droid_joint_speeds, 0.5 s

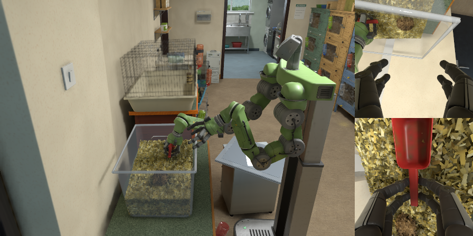R joints -22 42 10 59 124 118 -24, 685 -22 961, 32 -16 -94, -95 -8 -31, 13, tips 18 -14 146, 18 16 146, -18 16 146, -18 -14 146. L joints 5 -14 63 109 136 130 47, 545 227 1204, 81 2 -58, -8 99 -8, 109, tips 19 63 147, 18 -62 147, -18 -62 147, -18 63 147. Torso joints 740. Camera 526 1436 1856, 7 -91 -41, -100 -7 -1

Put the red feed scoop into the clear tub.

[0.00, 0.00, 0.00, 0.00, 0.00, 0.00, 0.00, 0.84, 0.000, -0.021, 0.004, 0.000, 0.033, 0.009, 0.000, 0.034, 0.009, 0.000, -0.028, 0.006, 0.00, 0.00, 0.00, 0.00, 0.00, 0.00, 0.00, 0.14, 0.000, 0.000, 0.000, 0.000, 0.000, 0.000, 0.000, 0.000, 0.000, 0.000, 0.000, 0.000, 0.000]
